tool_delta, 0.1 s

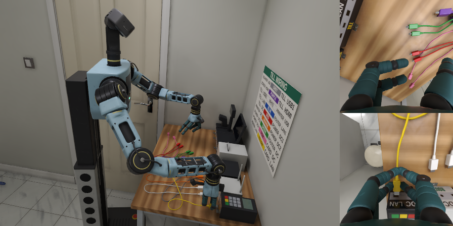R 216 750 684, 0 100 0, 16 0 99, 0, tips 19 1 129, 19 9 132, -19 14 131, -19 -12 131. L 198 681 1226, 0 100 0, -89 0 -45, 63, tips 18 92 115, 19 13 111, -19 13 111, -19 92 115. Base. Camera 798, 2 41 91, 100 -6 0

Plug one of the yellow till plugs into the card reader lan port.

R510501499500500500501t500524483i500458465m500459470r500540470 L499500500500500500501t500500499i500500500m500500500r500500500 B506498500
